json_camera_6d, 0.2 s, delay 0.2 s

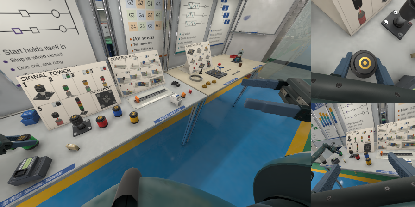R 239 -31 265, -86 -21 47, 50 -53 69, 110. L -582 169 475, 26 22 94, 91 26 -31, 49. Base. Camera 490, 0 -77 -64
{"right": {"position": [0.239, -0.031, 0.265], "rotation": [-0.107, -0.825, -0.554, 0.504, -0.526, 0.686], "gripper": 0.110}, "left": {"position": [-0.582, 0.169, 0.475], "rotation": [0.311, -0.941, 0.130, 0.915, 0.260, -0.309], "gripper": 0.049}, "base": [0.000, 0.000, 0.000]}

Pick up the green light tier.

{"right": {"position": [0.239, -0.031, 0.265], "rotation": [-0.106, -0.825, -0.555, 0.504, -0.526, 0.686], "gripper": 0.110}, "left": {"position": [-0.506, 0.097, 0.448], "rotation": [0.059, -0.982, 0.182, 0.997, 0.048, -0.061], "gripper": 0.039}, "base": [0.000, 0.000, 0.000]}
